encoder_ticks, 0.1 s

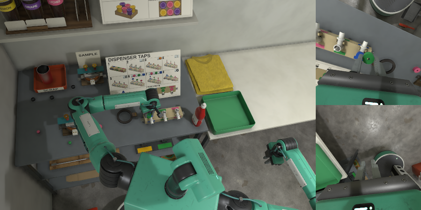R joints 68 85 -75 116 -94 85 -77, 452 -478 167, -1 0 -100, -95 -30 0, 17. L joints 69 48 -78 112 -107 91 -77, 534 220 123, 3 2 -100, -65 76 -1, 33. Torso joints 726. Base. Camera -205 86 1453, 53 6 -85, 28 -96 10
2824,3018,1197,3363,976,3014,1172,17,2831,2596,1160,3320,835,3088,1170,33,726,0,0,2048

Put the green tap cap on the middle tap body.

2824,3018,1197,3363,977,3014,1171,17,2848,2515,1167,3248,826,3107,1263,28,726,0,0,2048
